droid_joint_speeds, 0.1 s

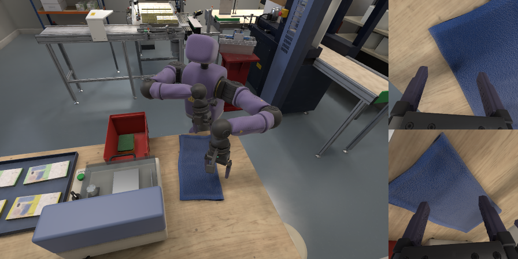R joints 103 -2 -77 106 -94 86 105, 265 140 90, 13 30 -95, -8 95 29, 68. L joints 116 61 -98 97 88 -95 38, 407 277 87, 16 14 -98, 7 -99 -13, 68. Torso joints 304. Camera 779 387 661, -62 -36 -70, -54 84 5

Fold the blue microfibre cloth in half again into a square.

[-0.25, 0.14, 0.13, -0.81, 0.38, -0.03, 0.31, 0.01, -0.03, 0.11, 0.11, 0.37, 0.30, -0.21, -1.00, 0.01, 0.000]
